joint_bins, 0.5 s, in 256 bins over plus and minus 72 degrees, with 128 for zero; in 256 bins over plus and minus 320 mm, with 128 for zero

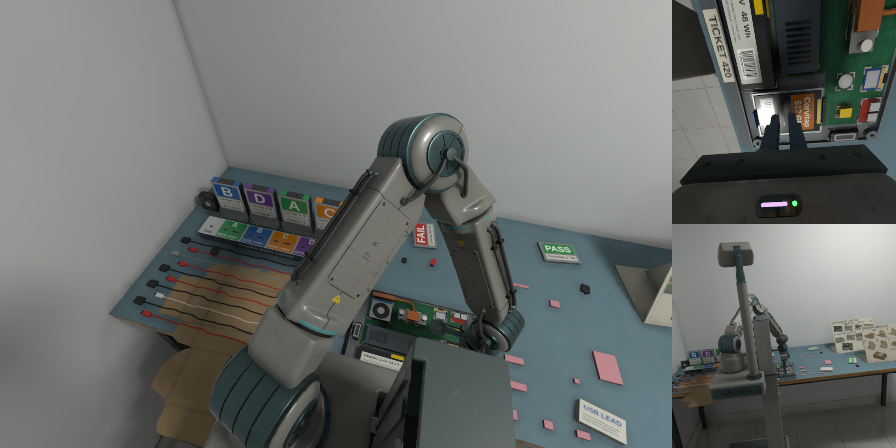R joints 110 53 -43 124 74 34 -29, -271 -224 55, 0 0 -100, 0 -100 0, 12. Torso joints 607. Base. Head -74 49. Camera -56 75 815, 18 -64 -75, -96 -27 0

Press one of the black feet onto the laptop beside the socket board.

107 127 126 122 119 132 158 72 128 128 128 128 128 128
